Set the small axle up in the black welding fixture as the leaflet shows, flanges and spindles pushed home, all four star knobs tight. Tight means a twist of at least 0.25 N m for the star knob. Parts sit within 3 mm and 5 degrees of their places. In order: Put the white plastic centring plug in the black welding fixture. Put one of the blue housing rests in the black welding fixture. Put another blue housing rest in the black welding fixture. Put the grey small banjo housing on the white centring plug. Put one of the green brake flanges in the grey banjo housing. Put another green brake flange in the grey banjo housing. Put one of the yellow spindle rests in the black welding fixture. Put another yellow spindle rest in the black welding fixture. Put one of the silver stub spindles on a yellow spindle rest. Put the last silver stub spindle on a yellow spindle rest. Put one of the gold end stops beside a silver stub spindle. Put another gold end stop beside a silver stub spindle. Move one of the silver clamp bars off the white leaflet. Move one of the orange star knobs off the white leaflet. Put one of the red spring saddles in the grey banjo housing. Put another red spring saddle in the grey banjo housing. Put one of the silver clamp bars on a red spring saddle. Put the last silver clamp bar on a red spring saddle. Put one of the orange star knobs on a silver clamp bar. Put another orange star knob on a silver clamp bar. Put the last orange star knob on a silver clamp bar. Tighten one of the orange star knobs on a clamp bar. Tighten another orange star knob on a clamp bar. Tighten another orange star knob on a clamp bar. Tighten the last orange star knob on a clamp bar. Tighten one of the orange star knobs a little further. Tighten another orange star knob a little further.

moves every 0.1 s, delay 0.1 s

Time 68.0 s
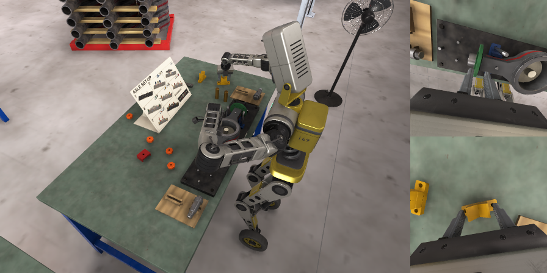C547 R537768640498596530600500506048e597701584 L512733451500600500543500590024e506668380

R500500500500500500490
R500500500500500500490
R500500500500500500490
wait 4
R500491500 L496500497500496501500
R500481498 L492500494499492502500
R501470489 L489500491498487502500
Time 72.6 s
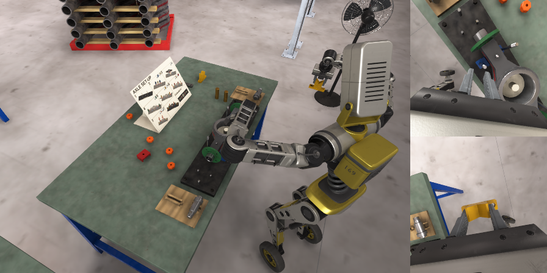C547 R677724568515595526587500450044e732686522 L534733459471595493474499597024e528671395

R501500500 B549498445
B555497438
B560496433
L500500501 B564496429
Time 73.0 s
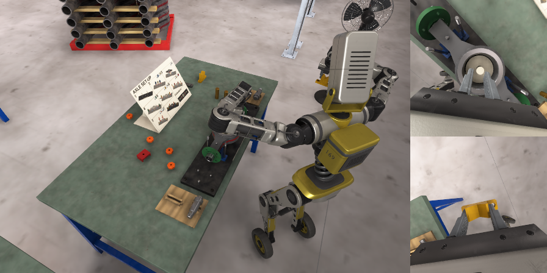C547 R695725583519595522576500435044e741686528 L533734503470595498493500600024e514670448

R501499500 B566496426
B566495426
B566495427
B564495429
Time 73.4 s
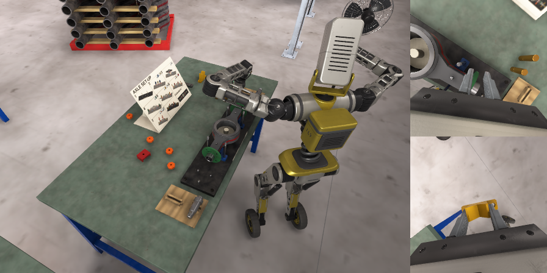C547 R716724595524596518561500421044e749686531 L541734549471596504512500599024e512670492

B560496433
B554497439
B548498446
R499499499 B541498455
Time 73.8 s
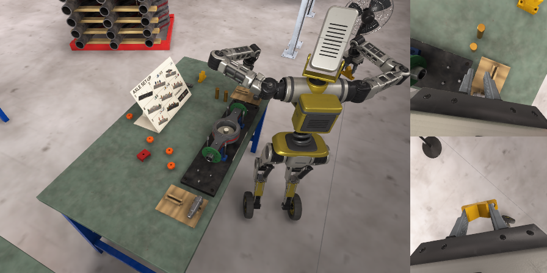C547 R742725603527596512542500409044e761686534 L562734598472595510535500594024e521670554

L499500499 B532499464
B523499474
R499498499 B514500484
R499498500 L499499498
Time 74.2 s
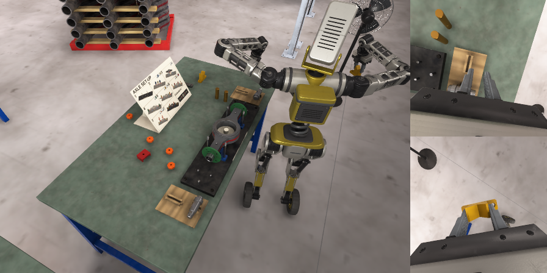C547 R754725605528596509533500406044e765686534 L574734617473595513543500590024e527670572

hold
hold
hold
hold
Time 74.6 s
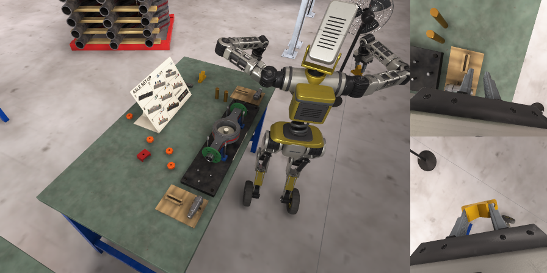C547 R754724605528596509532500405044e765686534 L575733618473595513544500590024e528671574

L491503504500500500540
L480506509500500500540
L469509514500500500539
L461511518
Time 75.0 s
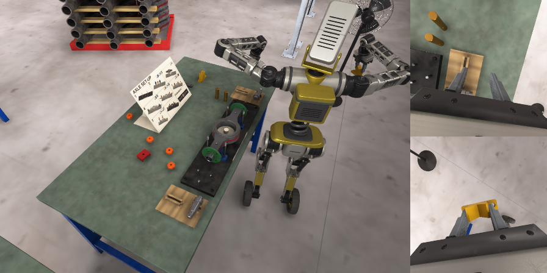C547 R754725605528596509532500405044e765686534 L571735620473595513544500590064e526672572

L456513520
L455513521
L456512521500500500500
L456512520
